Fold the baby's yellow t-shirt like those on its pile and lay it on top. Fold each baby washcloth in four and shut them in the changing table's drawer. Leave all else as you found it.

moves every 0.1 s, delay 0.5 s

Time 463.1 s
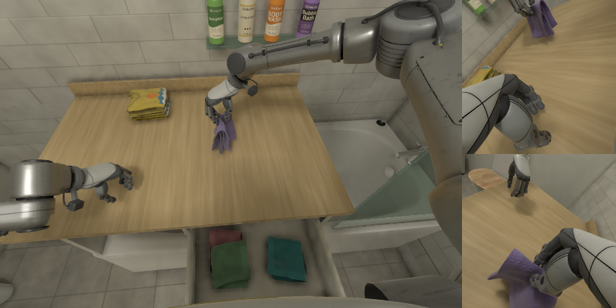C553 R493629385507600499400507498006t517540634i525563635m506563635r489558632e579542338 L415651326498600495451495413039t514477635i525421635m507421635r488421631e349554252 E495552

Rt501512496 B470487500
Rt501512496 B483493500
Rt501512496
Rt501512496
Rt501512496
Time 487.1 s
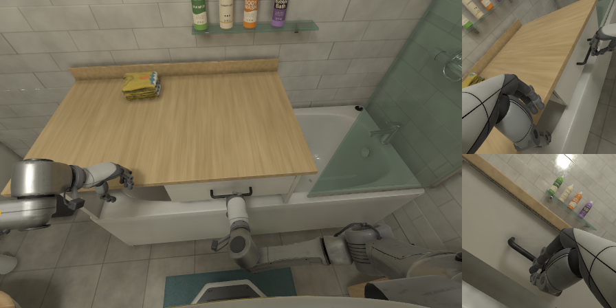C552 R502695339495583556493444583000t517543633i525555635m504555634r488556631e589639283 L414651328498600496451495413040t514477635i525421635m507421636r489420631e348555256 E495552

R507497475t499496501i500506501m501504500r500507500e510500488 L502500493t499504500i500496500m500497500r500496500
R508497476498500500500m501503500e509500488 L502500493t500501500i500499500m500500499r500499500
R508497477t499494500i500507500m501506500r500507500e509500489 L501500493t499504500i500496500m500496500r500496500
R508497479498500500500t500499500i500502500m501501500r500502500 L501500494t500500499i500499500m500499500r500499500
R508496481t499497500i500504500m501503500r500504500 L502500494t499503499i500497500m500496500r500497500
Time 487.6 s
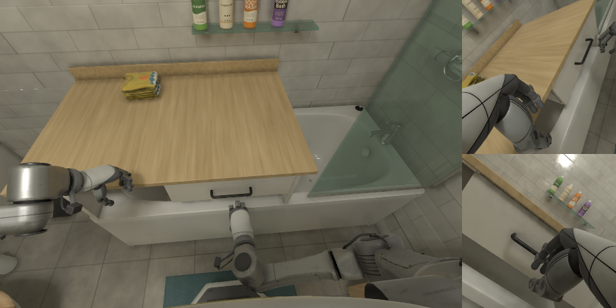C552 R505693326495584553492446584018t516533633i525565635m503569636r488565631e593640277 L414650325497600496451495413046t513480635i525418635m506418636r489417631e348554254 E495552

R508496483498500500500i500502500m501501500 L502501494t500501500i500499500m500499500r500499500
R507497485t499495500i500505499m501504499r500505500 L501501494t499504500i500496500m500496500r500496500
R507496488498500500500t500499500i500501500m501500500r500501500 L501501494t500501500i500499500m500499500r500499500
R507496491t499497500i500504500m500503500r500503500 L502500495t499504500i500496500m500496500r500496500
R506496494499500500500i500502500m500502500 L502500495t500501500i500499500m500499500r500499500
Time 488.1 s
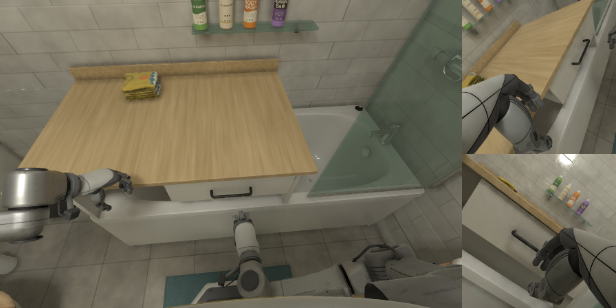C552 R509691314495586551492449586031t515527634i525574636m505575636r488574631e597640271 L414650322497600496451495413054t513484634i525414635m507414635r489413631e348554252 E495552

R506497496499500499500t499495500i500505500m500505500r500505500 L501500496t499505500i500496500m500496500r500496500
R505497497t499493500i500507500m500508500r500507500 L501501496i500497500m500497500r500497500
R504499499499500500500t498490500i500510500m500510500r500510500e503498503
Rt498489500i500511500m500511500r500511500 L501501499
Ri500508500
